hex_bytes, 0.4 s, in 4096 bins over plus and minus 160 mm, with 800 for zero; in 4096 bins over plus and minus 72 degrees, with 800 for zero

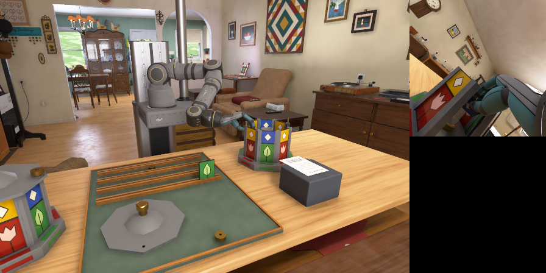R 166 266 861, 72 68 -14, 67 -73 -13, 0, tips 13 34 104, 18 47 105, 4 47 105. Base. Camera 381, -1 32 95, 100 2 0

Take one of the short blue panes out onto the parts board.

8039D563F7FC7FE7FEFFF800800800800800800800800800800800800
